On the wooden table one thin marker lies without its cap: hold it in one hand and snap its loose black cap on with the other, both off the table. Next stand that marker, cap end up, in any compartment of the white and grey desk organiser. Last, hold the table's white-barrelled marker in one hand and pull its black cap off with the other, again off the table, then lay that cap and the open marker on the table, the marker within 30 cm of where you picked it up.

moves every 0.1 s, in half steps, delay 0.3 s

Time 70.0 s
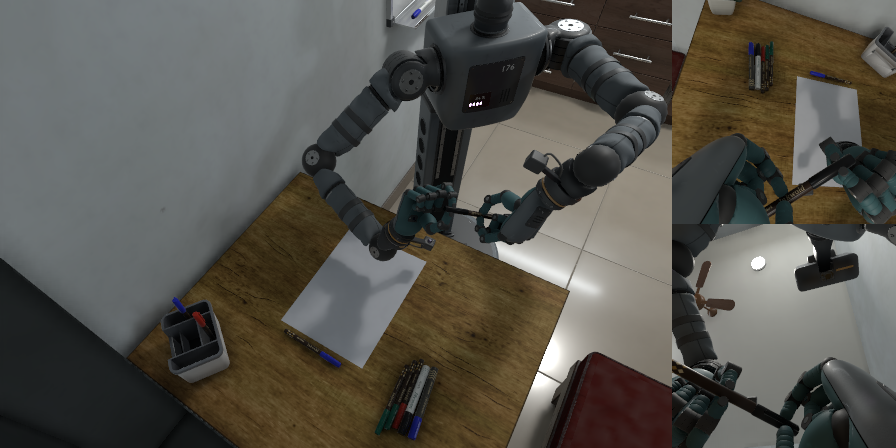C552 R535658381548440436517435574000t515536606i519555608m507545562r490542556l478542551e469683443 L548668385449557564526440575000t516464607i519445608m507455563r490457556l478458551e624642422

R489494502
R489494502
R491496501
R494496502
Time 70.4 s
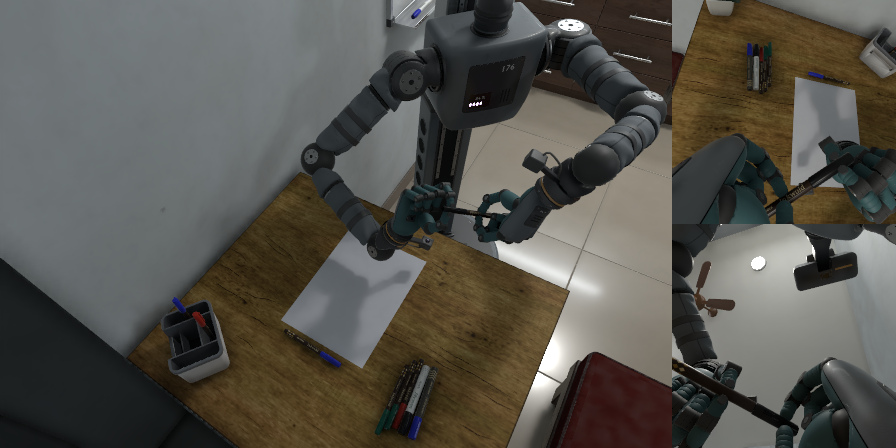C552 R533657381549441436517435574000t517535606i519554608m507545562r490542556l478542551e468681444 L547667385449557564527440575000t517464607i519445608m507455563r490457556l478458551e624642422

hold
hold
Lt502484491i504517487
Rt503516492i504484489r500501499l500500499 Lt501492496i502509494
